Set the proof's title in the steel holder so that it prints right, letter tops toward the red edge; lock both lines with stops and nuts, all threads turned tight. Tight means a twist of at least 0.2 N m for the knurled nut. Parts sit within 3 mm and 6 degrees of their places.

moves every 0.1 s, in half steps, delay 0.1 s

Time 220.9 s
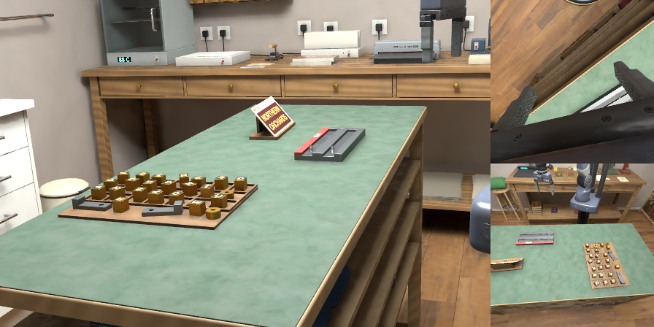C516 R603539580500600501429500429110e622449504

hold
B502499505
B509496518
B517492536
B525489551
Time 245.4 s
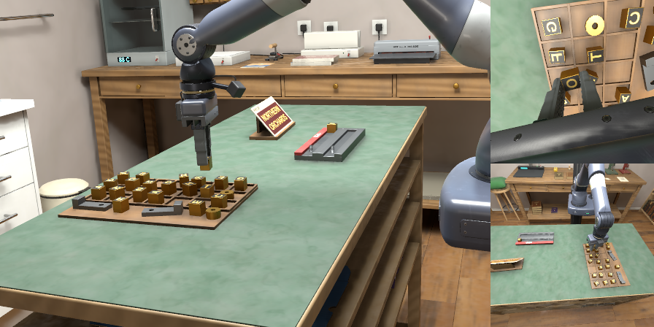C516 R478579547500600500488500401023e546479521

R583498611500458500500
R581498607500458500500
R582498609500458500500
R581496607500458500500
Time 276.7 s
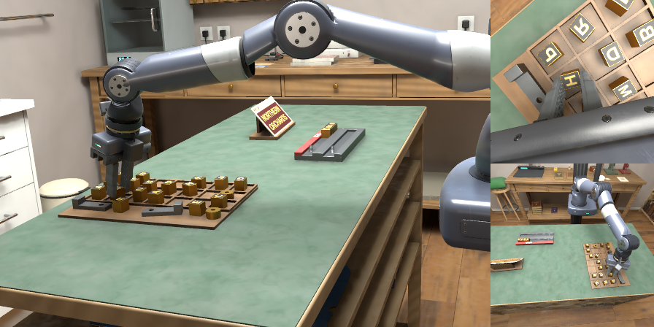C516 R432590538478596517562500579023e526515514

R503464501
R505448502
R514444510500504500500
R535458528500512500500
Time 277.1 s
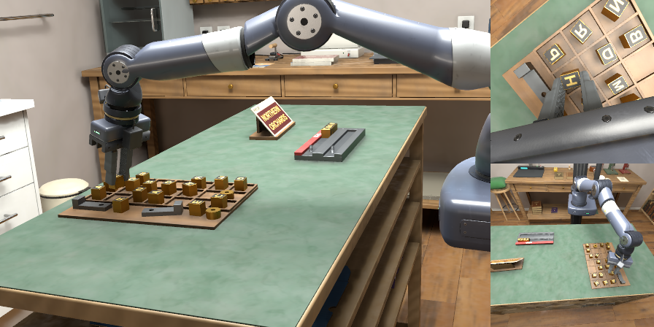C516 R433582538478596517562500579023e527512514

R559480549500518500500
R584492571500526500500
R600496582500532500500
R606498586500534500500
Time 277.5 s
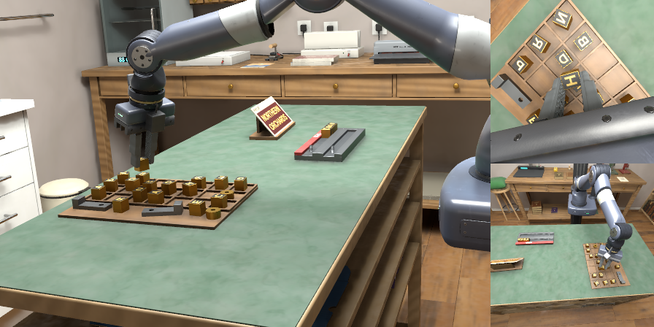C516 R446578550481596520574500568023e534497518

R606498586500534500500
R605498584500532500500
R605498584499532498500
R603498583499534498500
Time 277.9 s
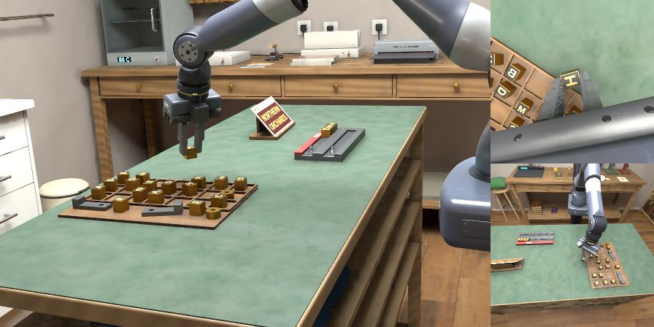C516 R469578569486596524588501547023e545483526

R605498584500534500500
R603498583502532499500
R606498586502534499500
R606498586500534500500
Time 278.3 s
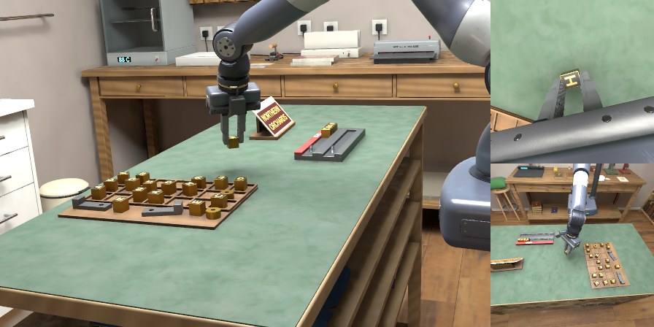C516 R491579588493596527597501524023e554477534

R605498584500534500500
R605498582501534497500
R602498581501532497500
R605498584500534500500
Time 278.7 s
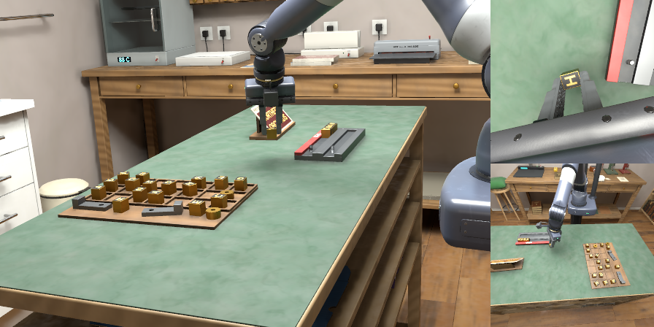C516 R514579606500596528600500498023e564474543

R603498583500532500500
R599500578502532499500
R587500569502528499500
R570504554500522500500
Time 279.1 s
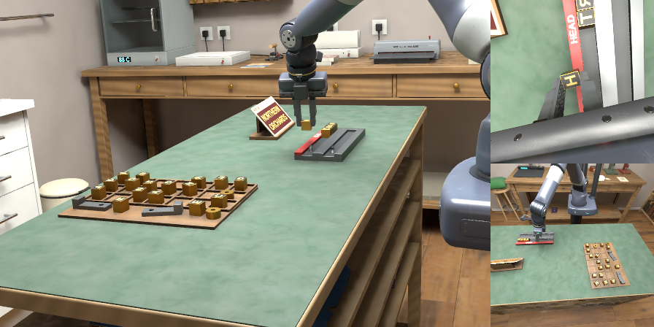C516 R536579624507596527597500474023e572475552

R552506539500516500500
R531508521502510499500
R513504508
R504500501
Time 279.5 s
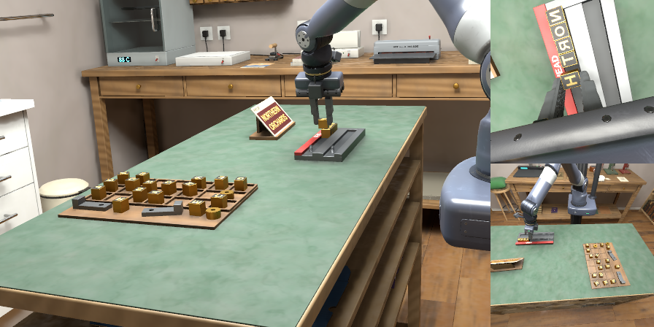C516 R545581632510596526593500464023e577477557

R502498499
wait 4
R499498496
hold
hold
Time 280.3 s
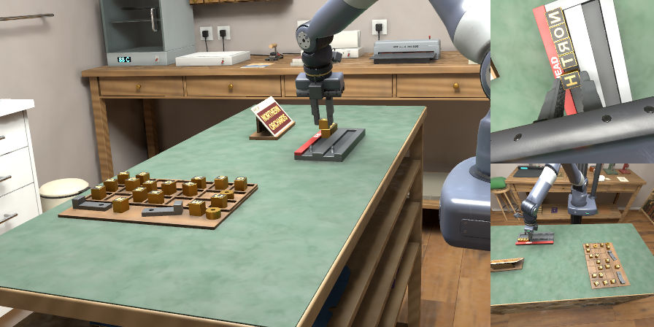C516 R545581632510596526593500464023e577477557

hold
R500502500
R501506502499502498500
R503512501
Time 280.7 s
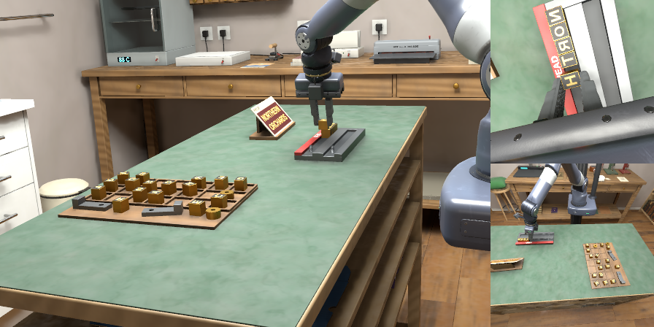C516 R545581632510596526593500464023e577477558

R502518499
R502520499
R503516501
R503512501
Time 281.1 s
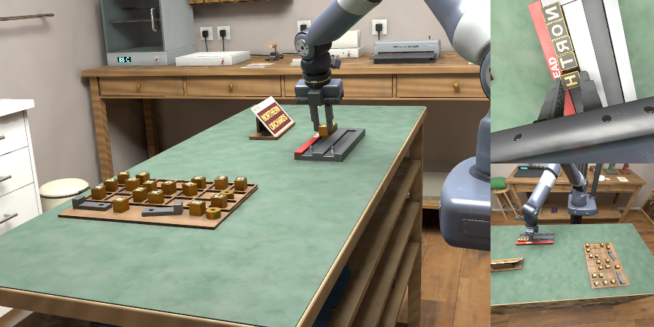C516 R545586632511596526593499463023e575480560

R503510501
R503508501
hold
R502500499
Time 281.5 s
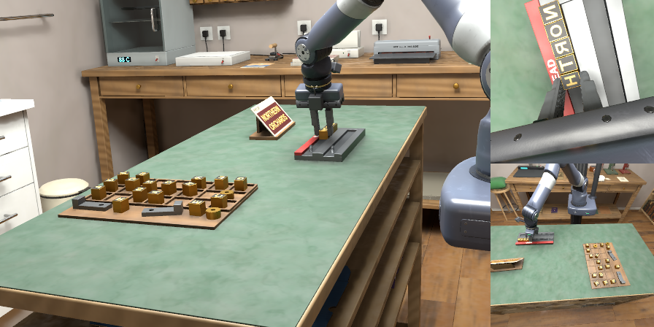C516 R545588633511596526593499463023e575481560

hold
hold
R501498497500500500510
hold
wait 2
